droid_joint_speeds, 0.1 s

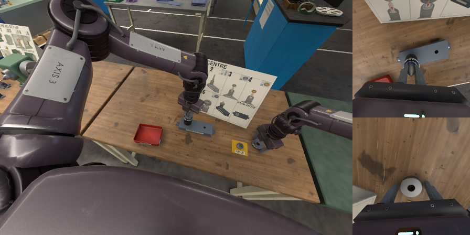R joints 101 54 -131 93 -58 4 -162, 476 -340 863, 0 0 -100, -94 -34 0, 72. L joints 110 14 -122 93 -62 18 148, 491 52 968, 0 0 -100, -34 -94 0, 16. Torso joints 777. Base. Camera 126 17 1476, 54 15 -83, 26 -96 0

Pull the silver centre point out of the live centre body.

[0.21, 0.11, 0.04, 0.13, -0.20, 0.04, -0.01, 0.35, 0.13, 0.05, 0.09, 0.06, -0.11, 0.09, 0.00, 1.00, 0.001, 0.000, 0.000, 0.00]
